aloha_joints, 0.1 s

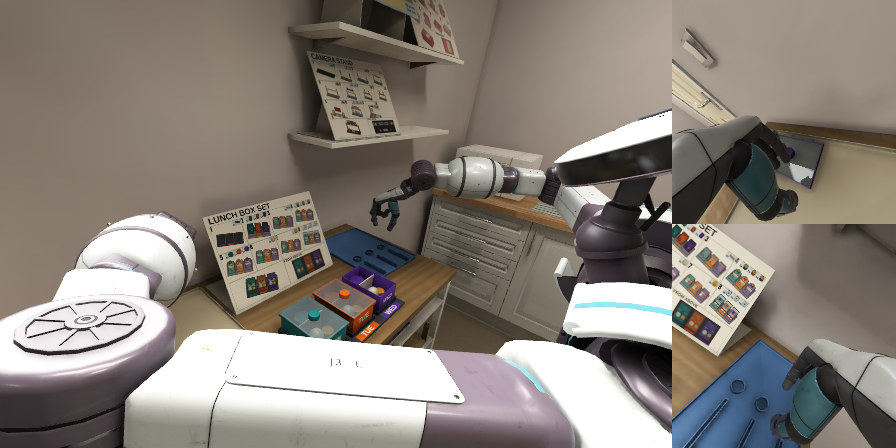R joints 131 71 -103 108 70 -58 41, 752 -394 155, 0 0 -100, 100 5 0, 26, tips 21 26 153, 22 90 155, 8 54 93. L joints 130 50 -111 83 62 -75 89, 886 433 103, -1 -2 -100, -65 -76 2, 44, tips 21 -26 153, 34 -90 155, 9 -90 154. Torso joints 420. Base. Camera 178 552 628, 60 -69 -41, -73 -68 7
[2.265, 0.869, -1.945, 1.450, 1.082, -1.303, 1.560, 0.37, 0.021, -0.026, 0.153, 0.034, -0.090, 0.155, 0.009, -0.090, 0.154, 2.286, 1.244, -1.795, 1.886, 1.225, -1.007, 0.709, 0.22, 0.021, 0.026, 0.153, 0.022, 0.090, 0.155, 0.008, 0.054, 0.093, 0.420, 0.000, 0.000, 0.000]

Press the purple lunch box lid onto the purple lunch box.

[2.221, 0.791, -1.947, 1.249, 1.097, -1.317, 1.606, 0.37, 0.021, -0.026, 0.153, 0.034, -0.090, 0.154, 0.009, -0.091, 0.154, 2.285, 1.244, -1.795, 1.886, 1.225, -1.006, 0.709, 0.22, 0.021, 0.026, 0.153, 0.022, 0.090, 0.155, 0.009, 0.054, 0.092, 0.420, 0.000, 0.000, 0.000]
